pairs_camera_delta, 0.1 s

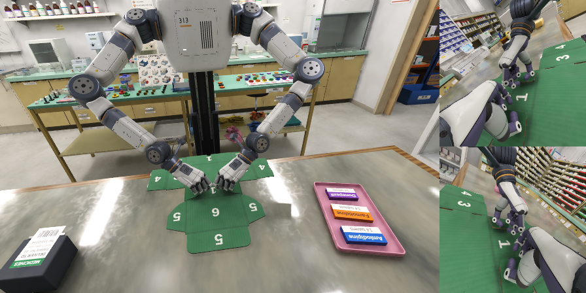R -66 170 781, 30 79 54, 84 4 -53, 8, tips 17 31 105, 18 63 106, 7 44 69, -10 41 62, -22 40 56. L 14 162 785, -21 84 50, 73 -21 65, 7, tips 18 -31 105, 18 -64 106, 6 -43 69, -10 -41 62, -21 -40 56. Base. Camera 569, -5 -84 -53

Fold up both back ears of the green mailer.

R: position x=-24 y=-24 z=-19 rotation rx=-0.2 ry=+0.2 rz=-0.1 grip=-1 thumb thumb_x=+0 thumb_y=-2 thumb_z=+2 index index_x=-1 index_y=+2 index_z=+2 middle middle_x=+0 middle_y=-1 middle_z=+0 ring ring_x=+1 ring_y=+0 ring_z=+0 little little_x=+1 little_y=+0 little_z=+0 | L: position x=+21 y=-29 z=-16 rotation rx=-0.2 ry=-0.1 rz=+0.0 grip=-6 thumb thumb_x=+0 thumb_y=-5 thumb_z=-1 index index_x=+0 index_y=+5 index_z=-1 middle middle_x=+0 middle_y=+0 middle_z=-3 ring ring_x=+0 ring_y=+0 ring_z=-3 little little_x=+0 little_y=-1 little_z=-2 | base forward=+0 left=+0 turn_left=+0.0
